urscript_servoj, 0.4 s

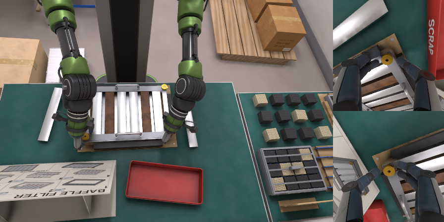R joints -15 -3 80 -28 -44 -135, 477 -150 57, 0 0 -100, -97 26 0, 38, tips 0 -28 145, 12 27 146, -12 27 147. L joints -4 -4 80 27 -43 137, 475 158 57, 0 0 -100, 84 -54 0, 38, tips 0 28 145, 12 -27 147, -12 -28 146. Torso joints 840. Base. Camera 787 3 877, -44 16 -88, 9 99 14
servoj([-0.2667, -0.0574, 1.3884, -0.4865, -0.7650, -2.3582]) # right
rq_move(179) # right
set_thumb([0.000, -0.028, 0.145]) # right
set_index([0.012, 0.027, 0.146]) # right
set_middle([-0.012, 0.027, 0.147]) # right
servoj([-0.0737, -0.0688, 1.3995, 0.4670, -0.7498, 2.3898]) # left
rq_move(178) # left
set_thumb([0.000, 0.028, 0.145]) # left
set_index([0.012, -0.027, 0.147]) # left
set_middle([-0.012, -0.028, 0.146]) # left
set_torso([0.840])
set_base([0.000, 0.000, 0.0000])

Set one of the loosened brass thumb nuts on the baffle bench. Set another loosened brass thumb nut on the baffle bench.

servoj([-0.3476, 0.0700, 1.2595, -0.7139, -1.3058, -1.5073]) # right
rq_move(177) # right
set_middle([-0.012, 0.027, 0.146]) # right
servoj([0.0170, 0.0588, 1.2702, 0.7218, -1.2968, 1.5185]) # left
rq_move(177) # left
set_index([0.012, -0.027, 0.146]) # left
